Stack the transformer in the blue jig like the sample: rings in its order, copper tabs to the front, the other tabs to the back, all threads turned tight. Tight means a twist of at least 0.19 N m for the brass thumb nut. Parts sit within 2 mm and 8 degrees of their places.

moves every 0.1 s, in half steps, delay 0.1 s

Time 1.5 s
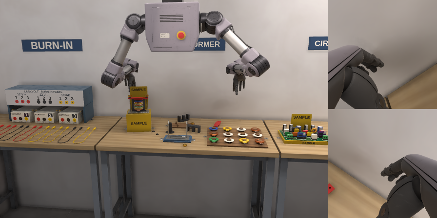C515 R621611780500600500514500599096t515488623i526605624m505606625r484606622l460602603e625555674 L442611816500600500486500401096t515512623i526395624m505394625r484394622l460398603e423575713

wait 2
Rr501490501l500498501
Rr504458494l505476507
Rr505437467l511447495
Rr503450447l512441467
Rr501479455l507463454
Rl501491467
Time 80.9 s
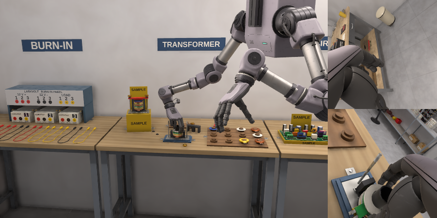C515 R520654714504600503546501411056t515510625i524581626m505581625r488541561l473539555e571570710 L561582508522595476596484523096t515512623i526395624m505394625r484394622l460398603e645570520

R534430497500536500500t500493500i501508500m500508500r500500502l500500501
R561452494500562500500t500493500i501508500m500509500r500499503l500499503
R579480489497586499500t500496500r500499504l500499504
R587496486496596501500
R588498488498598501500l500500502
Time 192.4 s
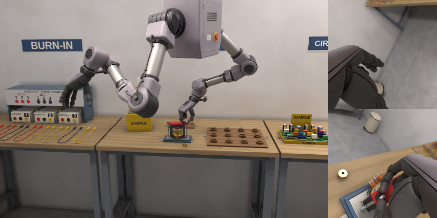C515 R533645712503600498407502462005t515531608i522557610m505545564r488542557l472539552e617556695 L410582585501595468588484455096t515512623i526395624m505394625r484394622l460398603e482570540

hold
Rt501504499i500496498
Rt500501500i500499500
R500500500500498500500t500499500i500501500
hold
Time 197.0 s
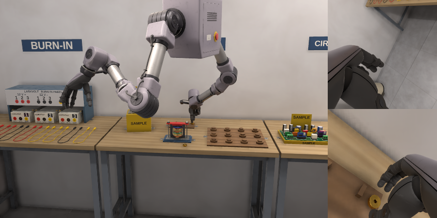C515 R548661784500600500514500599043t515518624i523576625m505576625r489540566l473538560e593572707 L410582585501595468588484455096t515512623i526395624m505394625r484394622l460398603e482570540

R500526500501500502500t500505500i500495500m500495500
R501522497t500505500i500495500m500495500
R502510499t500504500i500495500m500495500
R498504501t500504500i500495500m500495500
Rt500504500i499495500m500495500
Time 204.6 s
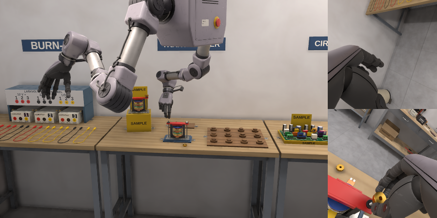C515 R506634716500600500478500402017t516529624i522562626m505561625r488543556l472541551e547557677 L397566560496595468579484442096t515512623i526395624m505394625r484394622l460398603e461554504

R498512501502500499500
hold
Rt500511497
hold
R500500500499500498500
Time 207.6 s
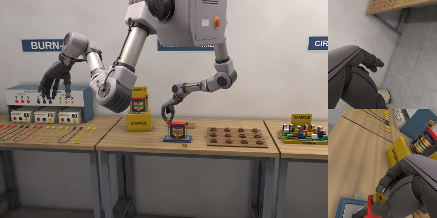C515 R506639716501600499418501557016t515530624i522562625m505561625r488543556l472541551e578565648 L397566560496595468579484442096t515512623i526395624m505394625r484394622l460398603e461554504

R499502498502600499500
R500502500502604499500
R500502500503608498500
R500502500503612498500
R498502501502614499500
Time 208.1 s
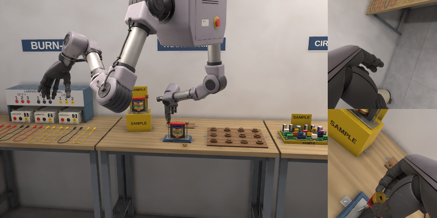C515 R506639716500600499501501600016t515530624i522562625m505561625r488543556l472541551e562569634 L397566560496595468579484442096t515512623i526395624m505394625r484394622l460398603e461554504

R500502500502614499500
R500502500501614497500t504517495m500493497
R501502502499612498500
R501502502499614498500
R501502502499612498500
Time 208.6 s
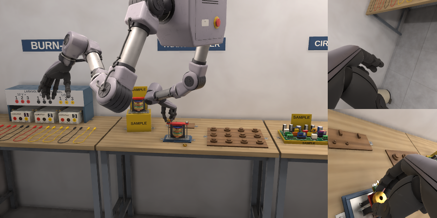C515 R506639716499600500588501547016t515530624i522562625m505561625r488543556l472541551e538567644 L397566560496595468579484442096t515512623i526395624m505394625r484394622l460398603e461554504

R501500502499612498500
R502500499499612498500
R503500501499596498500
R501500502499554498500
hold
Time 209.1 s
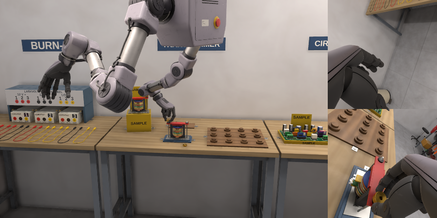C515 R506639716500600501592500460016t515530624i522562625m505561625r488543556l472541551e523557665 L397566560496595468579484442096t515512623i526395624m505394625r484394622l460398603e461554504

hold
R501500502499496498500t503514496i499491498m500495498
R501500502499486498500t501506498i500496499m500498499
R501502502500464500500t500499500i500500499m500501500
R501502502500442500500i500500499
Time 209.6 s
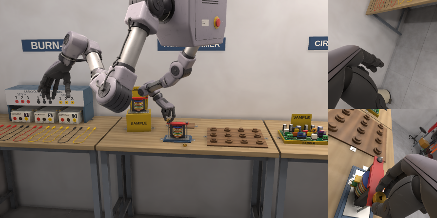C515 R506639716501600500592499462018t515529624i522563626m505561625r488543556l472541551e522556666 L397566560496595468579484442096t515512623i526395624m505394625r484394622l460398603e461554504

R500502500500420500500i500501500m500501500
R498500501500400500500t500499500i500501500m500501500
R499500498500392500500t500498500i500503501m500501500
R499500498500390500500t500496500i500504500m500505500r500499502l500499502
R499502498500390500500i500504500r500499505l501498505
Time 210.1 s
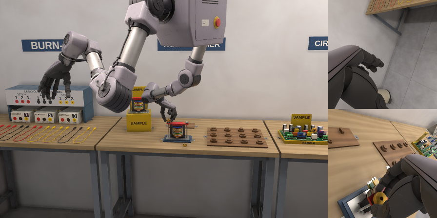C515 R506639717501600499590500544023t515527625i522565626m505564625r488543556l472540551e533565650 L397566560496595468579484442096t515512623i526395624m505394625r484394622l460398603e461554504

R499502498501390502500t500499500r500497506l501498506
R499500498501390502500r500498506l500498505
R501500497501390502500r500499505l500499503
R502500499499390503500l500500502
R502500499499390503500
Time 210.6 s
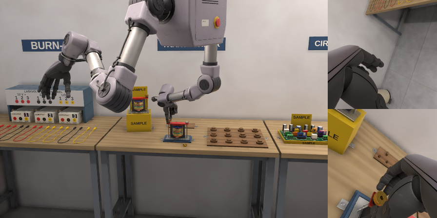C515 R506640716501600499507500600028t515525625i522568625m505568625r489540564l473537558e555570635 L397566560496595468579484442096t515512623i526395624m505394625r484394622l460398603e461554504

R500498500499396503500r500500501l500500501
R500498500499402503500
R500498500499406503500
R500498500499404503500
R500500500498404501500
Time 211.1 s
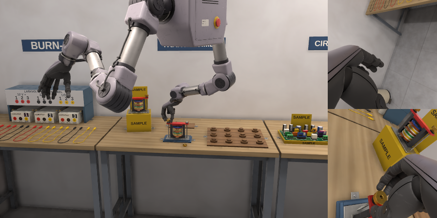C515 R506640716502600500428501570028t515525625i522568625m505568625r489540566l473538559e574567641 L397566560496595468579484442096t515512623i526395624m505394625r484394622l460398603e461554504

R500500500497398502500
R500498500496396501500
R500496500496392501500
R498496501497390502500
R498496501497390502500
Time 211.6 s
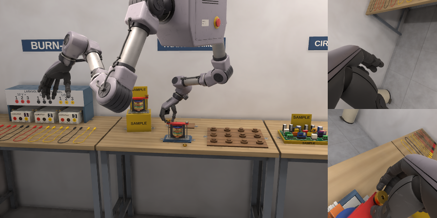C515 R507640716502600501404502472028t515525625i522568625m505568625r489540566l473538559e576562663 L397566560496595468579484442096t515512623i526395624m505394625r484394622l460398603e461554504

R498498501496390501500
R498498501496390498500
R497496499496390498500
R497498499496388498500
R497496499497408499500
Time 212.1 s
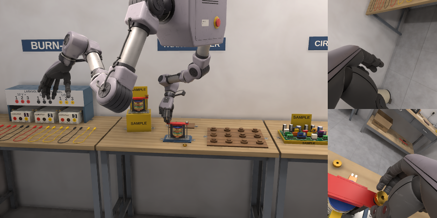C515 R507640716500600501476501403028t515525625i522568625m505568625r489540566l473538559e547557677 L397566560496595468579484442096t515512623i526395624m505394625r484394622l460398603e461554504

R498494497499450498500
R501498497
hold
R498498501499500498500
hold
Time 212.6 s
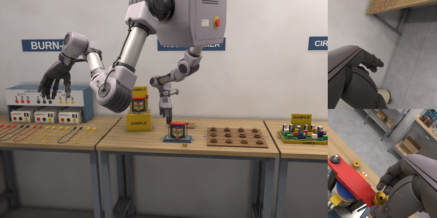C515 R506639716500600500508500400028t515525625i522568625m505568625r489540566l473538559e533554679 L397566560496595468579484442096t515512623i526395624m505394625r484394622l460398603e461554504

hold
R500500500500506500500t500504500i500497500m500497500
R500500500500516500500t500506500i500495500m500495500
R502500499500536500500m500495500
R500500500500558500500t500501500i500495500m500495500
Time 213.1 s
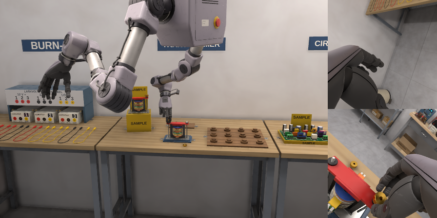C515 R506639716501600500500500400022t515528625i522565625m505564625r489540566l473538559e534554679 L397566560496595468579484442096t515512623i526395624m505394625r484394622l460398603e461554504

R502502499500582500500i500495500m500498500
R502502499501600502500t500505498i500499499
R502500499501608502500t501513497i500497498m500497498r500501498l500500498
R499500498501612502500t502519495i500494498m500493497r500500497
R497500499501612502500t502517495i499493498m500490496r500500497l500500497
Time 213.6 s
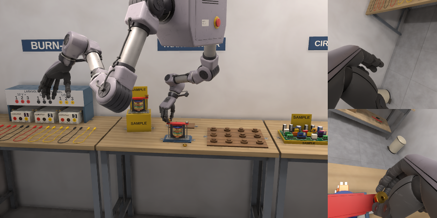C515 R507640716502600500424502434017t515531624i522562625m505564626r489540565l473538558e559560674 L397566560496595468579484442096t515512623i526395624m505394625r484394622l460398603e461554504

R497498499501610504500r500500497
R496500501502610503500i499492498m500489496r500500497l500500498
R497500502503608501500r500500497l500500498
R497498502503602501500r500501497l500500498
R499498503504596502500
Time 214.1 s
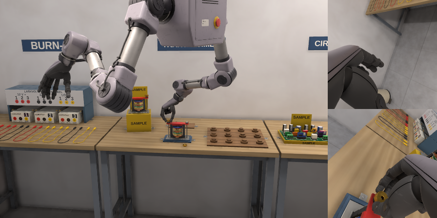C515 R506640715502600499405502532016t515532624i522562625m505563626r489540560l473538555e579564655 L397566560496595468579484442096t515512623i526395624m505394625r484394622l460398603e461554504

R499500503503594501500i499493498r500501498l500501498
R499500503502596499500t500512496i500495498m500492496r500501498l500501498
R499500503502600499500r500501498l500501498
R501500502502604499500t501514496i500494498m500491496
R502500503503606498500t501516495i499493498m500490496r500501499l500501499
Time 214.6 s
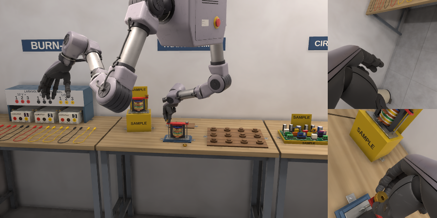C515 R506640716500600499468501595016t515532624i522562625m505564625r488542556l473539552e568568636 L397566560496595468579484442096t515512623i526395624m505394625r484394622l460398603e461554504

R502500503503610498500
R504498502502610499500l500501499
R504500502501610497500
R504500502499608498500
R504498499499610498500t501514496i500494498
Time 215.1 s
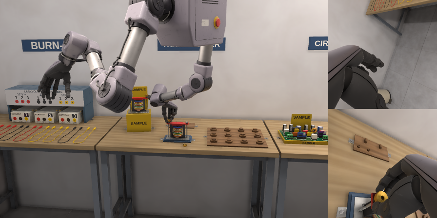C515 R505640716500600500557500582016t515532624i522562625m505563625r488543556l472540551e546569639 L397566560496595468579484442096t515512623i526395624m505394625r484394622l460398603e461554504

R504500499499610498500t501516495i500493498
R504500499499610498500
R505498497499610498500
R505500497499606498500
R503500498499588498500
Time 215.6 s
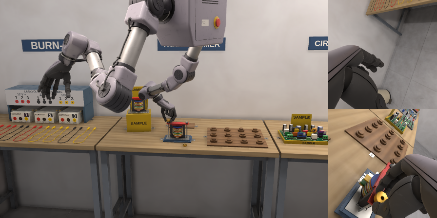C515 R506640717500600501600500492016t515531624i522561625m505563625r488543556l472540551e526561659 L397566560496595468579484441096t515512623i526395624m505394625r484394622l460398603e461554504

R502498496499546498500
hold
R501500497498500501500
hold
hold
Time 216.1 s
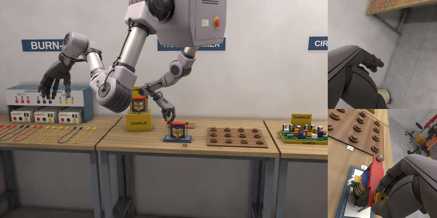C515 R506640717500600500588500453016t515531624i522561625m505562625r488543556l472540551e522555668 L397566560496595468579484442096t515512623i526395624m505394625r484394622l460398603e461554504

hold
R501500497500500500500
hold
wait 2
R501500497500492500500t501511497i500497499m500494497
R501500497500482500500t500503500i500499500m500499500
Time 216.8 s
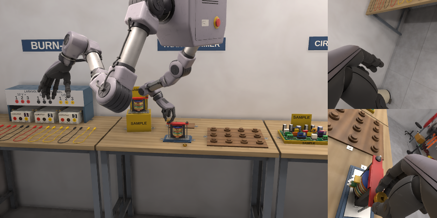C515 R507640717501600500588499452016t515531624i522561625m505562625r488543556l472540551e522555668 L397566560496595468579484442096t515512623i526395624m505394625r484394622l460398603e461554504

R499500498500462500500t499500500i500501500m500501500
R499500498500440500500t499500500
R499502498501418502500t499500499i500501500m500501500
R499502498501398502500t499500499i500501500m500502500
R499502498500388500500t499497499i500504500m500504500
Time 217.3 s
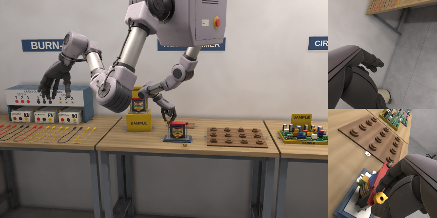C515 R506640717500600500600500493020t515528625i522563625m505564625r488543556l472540551e526561659 L397566560496595468579484442096t515512623i526395624m505394625r484394622l460398603e461554504

R497500499500388500500t500496500i500504500m500504500
R497498499503386501500
R500498500503386501500t500499500r500498504l500499503
R500498500503386501500t500501500i500501500r500499505l501498505
R500496500501388502500r500499505l501498506
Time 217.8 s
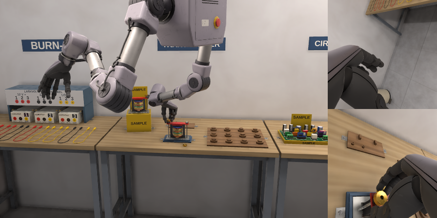C515 R506640716501600499557501582028t515524624i522567625m505568625r488542557l472540551e546569639 L397566560496595468579484442096t515512623i526395624m505394625r484394622l460398603e461554504

R499496498501388502500i500501500r500499506l500499505
R499496498502388503500
R500494500502392503500r500499504l500500502
R501494502504400502500
R500494500501404502500l500500501
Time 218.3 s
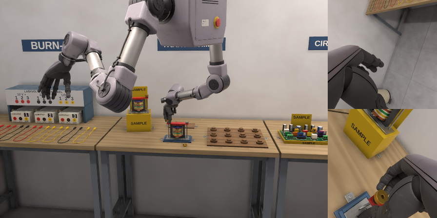C515 R506641716501600498468502595028t515525624i522568625m505568625r489540565l473538558e568568637 L397566560496595468579484442096t515512623i526395624m505394625r484394622l460398603e461554504

R500494500501402502500
R498494501501398502500
R498496501501396502500
R498496501499394503500
R501496502499392503500
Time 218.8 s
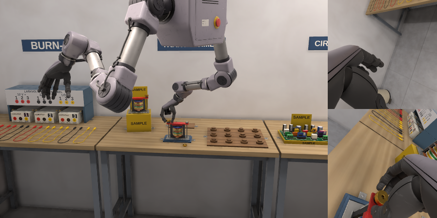C515 R506640715502600499405502532028t515525624i522568625m505568625r489540566l473538559e578564655 L397566560496595468579484442096t515512623i526395624m505394625r484394622l460398603e461554504

R499494503499388503500
R499496503499390503500
R498498501499388503500
R498498501500388500500
R499498503500388500500
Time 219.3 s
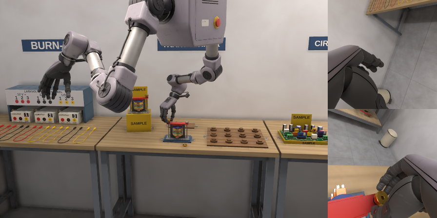C515 R507640716500600500430500429028t515525624i522568625m505568625r489540566l473538559e560560674 L397566560496595468579484442096t515512623i526395624m505394625r484394622l460398603e461554504

R499498503500390500500
R498498501500404500500
R497498499502446499500
hold
R503502501501496497500
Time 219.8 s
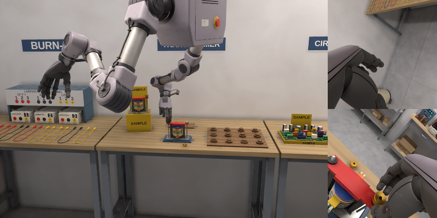C515 R506639716499600499505499400028t515525624i522568625m505568625r489540566l473538559e534554679 L397566560496595468579484442096t515512623i526395624m505394625r484394622l460398603e461554504

R498500501
hold
R501500502500502500500t500503500i500498500m500497500
R498500501501508502500t500505500i500495500m500495500
R498500501503520501500t500505500m500495500
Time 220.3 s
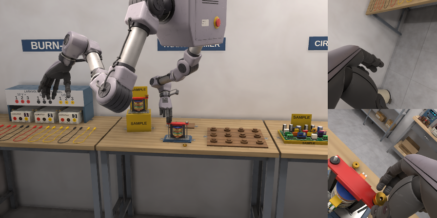C515 R507640716501600499507499400027t515526624i522568625m505567625r489540566l473538559e532553679 L397566560496595468579484442096t515512623i526395624m505394625r484394622l460398603e461554504

R502500499500542500500t500504500i500495500m500494500
R502500499500564500500t501499500i500495500m500495500
R502502499500588500500t501503499i500499499m500499499
R502502499501604502500t502510498i500497499m500497498r500500499l500500499
R502500499501608502500t502517495i500495498m500494497r500500497l500500497
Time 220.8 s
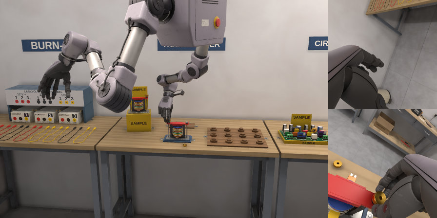C515 R506640716501600500459501409019t514527625i522562625m505562626r489540566l473538559e548558677 L397566560496595468579484442096t515512623i526395624m505394625r484394622l460398603e461554504

R499500498501612502500t502518495i499493498m500491496
R499500498499610503500i499492498m500489496r500500497l500500498
R497500499501610504500r500500497l500500498
R498500501502608503500l500500498
R498500501503610501500m500490496r500500497l500500498
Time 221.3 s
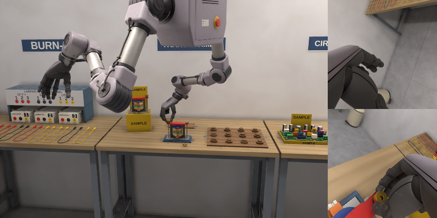C515 R506640716501600499401501487016t515531624i522562625m505562626r489540562l473538556e576562663 L397566560496595468579484442096t515512623i526395624m505394625r484394622l460398603e461554504

R498500501503602501500
R498500501503598501500r500501497l500501498
R498500501503596501500
R498500501504596499500
R498500501503600498500t501517495r500501498l500501498
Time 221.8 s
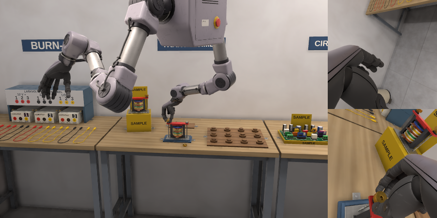C515 R506640716500600499432501574016t515531624i522562625m505562626r488541558l473538553e574567641 L397566560496595468579484442096t515512623i526395624m505394625r484394622l460398603e461554504

R498500501502606499500
R501500502502610499500
R501500502502610499500
R501500502501608497500
R501500502501608497500
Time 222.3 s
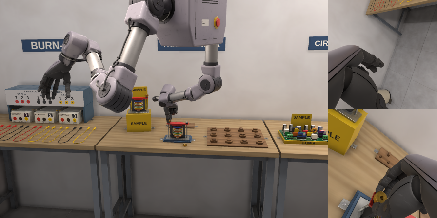C515 R506640716499600500526501597016t514531624i522562625m505562626r488542556l472539551e554570635 L397566560496595468579484442096t515512623i526395624m505394625r484394622l460398603e461554504

R501500502501608497500
R503500501499610498500
R503500501499610498500
R502500499499608498500
R502500499497610499500
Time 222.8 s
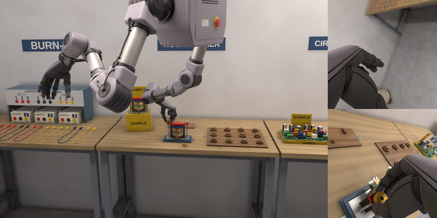C515 R506640717499600501596500528016t514530624i522561625m505562626r488542556l472539551e532565651 L397566560496595468579484442096t515512623i526395624m505394625r484394622l460398603e461554504

R502500499497606499500
R502500499497574499500
R502498499498532501500
Rt502516495i500494498r500501500l500501500
R502500499500500500500t501513497i500496499m500492497
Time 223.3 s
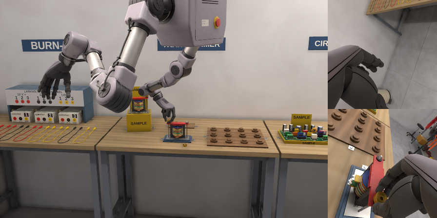C515 R506640716500600500589500454016t514530624i522561625m505562626r488542556l472539551e523556667 L397566560496595468579484442096t515512623i526395624m505394625r484394622l460398603e461554504

Rm500493497
R499500498500496500500t501506499i500498500m500497499
R500500500500490500500t500500499i500500499m500500499r500499500l500499500
R500500500500472500500i500501500m500501500
R500500500500448500500t500500499
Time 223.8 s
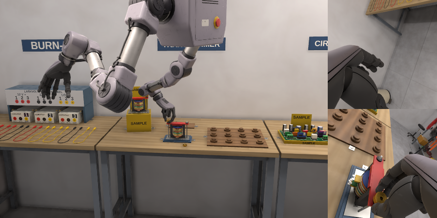C515 R506640716500600500590500456018t514529625i522562625m505563626r488543556l472540551e523556667 L397566560496595468579484442096t515512623i526395624m505394625r484394622l460398603e461554504

R497502499500424500500t500499500i500501500m500501500
R499502498500404500500t500499500i500502500m500502500
R499500498500394500500t500496500i500505500m500506500r500500502l500500501
R497500499502388499500t500497500i500505500m500505500r500499505l500499504
R497500499502388499500t501499500m500503500r500498506l500499504
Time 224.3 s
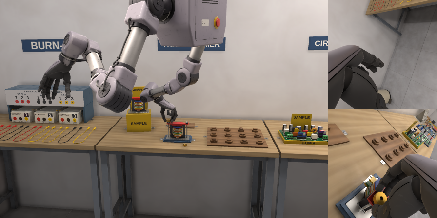C515 R506640716500600499596500528024t514526624i522565625m505566626r488542556l472539551e532565651 L397566560496595468579484442096t515512623i526395624m505394625r484394622l460398603e461554504

R499500498501390502500i500501500r500498506l500499505
R500500500501390502500r500499505l500499505
R500500500501390502500
R500498500501388502500
R500498500501388502500r500501501
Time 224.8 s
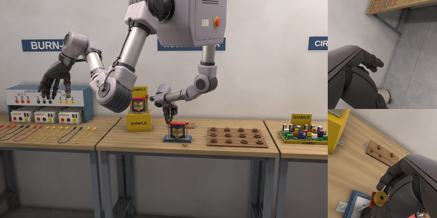C515 R506640716501600499525501597028t515525624i522568625m505569626r489540565l473538559e554570635 L397566560496595468579484442096t515512623i526395624m505394625r484394622l460398603e461554504

R500498500501394502500
R500498500501400502500r500500501
R500498500499404503500
R500498500499406503500
R500498500499404503500
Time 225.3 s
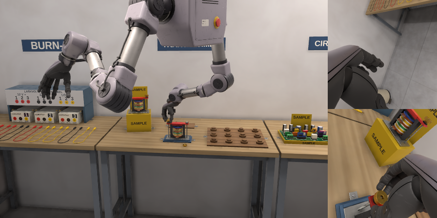C515 R506640716502600500433501574028t515525624i522568625m505569626r489540566l473538559e573567640 L397566560496595468579484442096t515512623i526395624m505394625r484394622l460398603e461554504

R500498500498398501500
R499496503498394501500
R499496503497392502500
R498498501497392502500
R498496501498388501500
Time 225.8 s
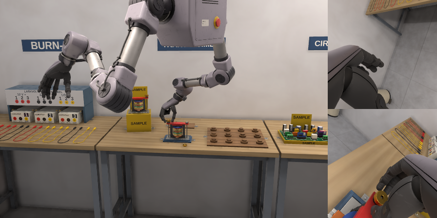C515 R506640716502600501400502498028t515525624i522568625m505569626r489540566l473538559e576562662 L397566560496595468579484442096t515512623i526395624m505394625r484394622l460398603e461554504

R498496501498388501500
R498498501497390499500
R499498503497390499500
R498496501499388498500
R497496499499398498500
